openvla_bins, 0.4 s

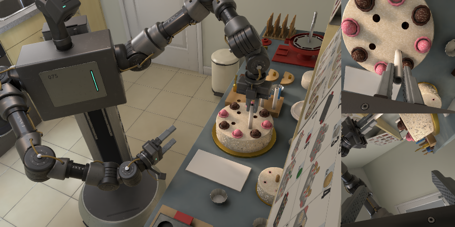R 6 83 1109, 71 -62 32, 2 47 88, 110. L 299 -19 1084, 11 74 66, 88 24 -41, 15. Base. Camera 1758, -10 -74 -66

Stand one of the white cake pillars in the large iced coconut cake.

128 128 128 128 128 128 255 132 153 150 128 128 128 0 128 128 128
